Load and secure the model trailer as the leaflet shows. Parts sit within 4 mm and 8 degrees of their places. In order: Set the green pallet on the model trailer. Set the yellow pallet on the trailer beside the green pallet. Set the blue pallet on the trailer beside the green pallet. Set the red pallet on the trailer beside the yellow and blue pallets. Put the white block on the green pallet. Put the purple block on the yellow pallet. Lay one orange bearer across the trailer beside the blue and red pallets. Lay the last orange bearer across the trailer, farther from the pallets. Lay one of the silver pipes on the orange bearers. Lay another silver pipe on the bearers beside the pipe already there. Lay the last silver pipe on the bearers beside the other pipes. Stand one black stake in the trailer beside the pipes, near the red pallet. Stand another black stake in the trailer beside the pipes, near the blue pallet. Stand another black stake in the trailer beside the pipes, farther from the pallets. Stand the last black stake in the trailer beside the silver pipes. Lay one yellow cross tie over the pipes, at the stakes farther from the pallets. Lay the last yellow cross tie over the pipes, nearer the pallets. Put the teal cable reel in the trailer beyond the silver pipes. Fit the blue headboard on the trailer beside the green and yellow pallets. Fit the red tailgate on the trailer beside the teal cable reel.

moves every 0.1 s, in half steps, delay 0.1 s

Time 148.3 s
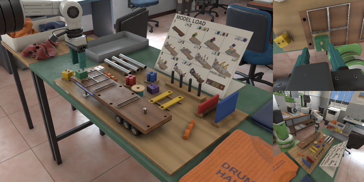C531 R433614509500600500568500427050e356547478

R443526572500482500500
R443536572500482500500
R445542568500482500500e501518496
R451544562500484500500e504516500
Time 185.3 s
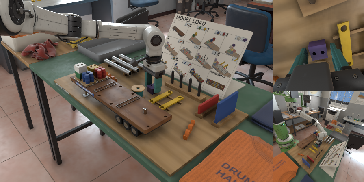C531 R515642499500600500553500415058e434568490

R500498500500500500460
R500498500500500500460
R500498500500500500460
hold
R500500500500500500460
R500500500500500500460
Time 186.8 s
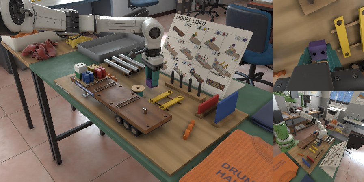C531 R512631499500600500541500409039e429561493

R445452513500540500500
R438458514499538502500
R434464514499538502500
R432470514500540500500e432476507
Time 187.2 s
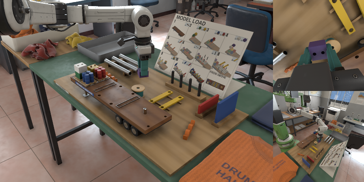C531 R500621502500600501514500401039e416556496

R431474516500540500500e429476504
R429476517498538499500e431476500
R429478517497538501500e432482497
R429480517499538502500e436484494
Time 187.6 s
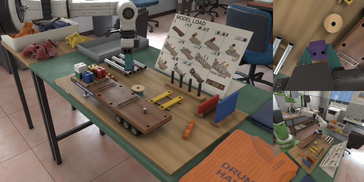C531 R485616506501600500484500401039e401551496

R429480515500538500500e435482491
R427480516500540500500
R427484516500540500500
R429486517500538500500
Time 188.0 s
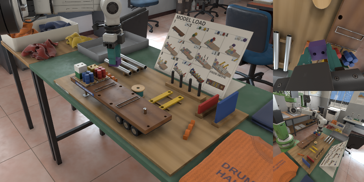C531 R470612509500600500456500410039e387548494

R429488517500538500500
R429490517500538500500
R436498515502534501500e448486479
R448506512502528501500
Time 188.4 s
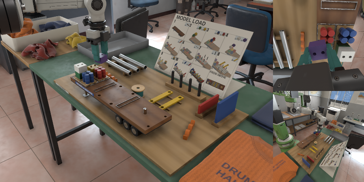C531 R455610513501600500433500425039e374546489

R467512506499522502500
R481514503499514502500
R493510501500506500500
hold
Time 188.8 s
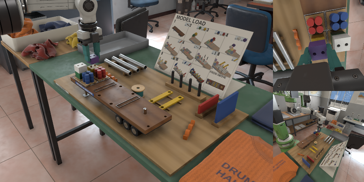C531 R448612514500600500424500436039e370546487

R500500500
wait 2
R500508500
R502516501500502500500
R502516501
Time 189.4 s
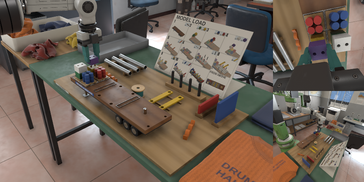C531 R448614514500600500423500436039e371547487

R500512500500500500500
R500514500
R500514500
R500508500
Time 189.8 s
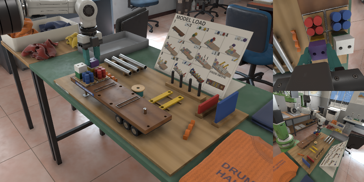C531 R448617514500600500423500436039e371549487

hold
hold
R500502500500500500510
hold
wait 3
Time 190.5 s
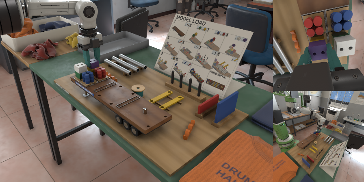C531 R448618514500600500423500436045e371549487

hold
R500494500
R500484500
R500474500
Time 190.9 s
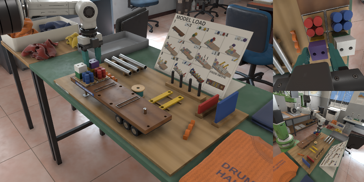C531 R448616514500600500423500436049e371549487

R500466500
R510462508
R526462526500502500500e529476518
R544472546500504500482e550478526
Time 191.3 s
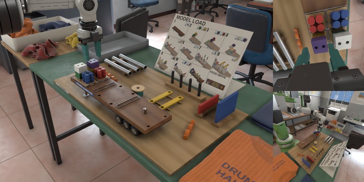C531 R451609517500600500423500436049e373545489

R557484557500504500500e565486530
R557510557500504500500e569502527
R550544548500506500500
R535574536
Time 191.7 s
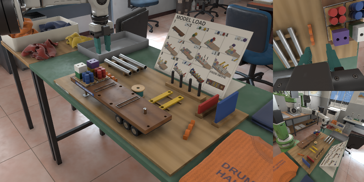C531 R462611528500600499421499439031e387545495

R522596522503504499500
R511598511503506499500e524550494
R505590504e517540494
R501570503500504500500e514536493
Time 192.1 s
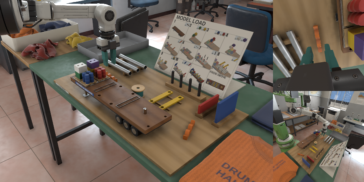C531 R465630532500600500419500442031e394555494

R500550500e507532492
R501528498e505512498
Re502502501
R500502500
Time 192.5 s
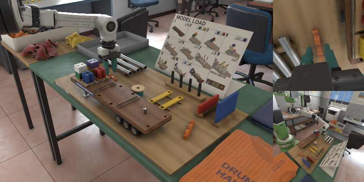C531 R466638532500600499418500443031e395559493

hold
hold
R499510502
R497522501
R498530499500498500500
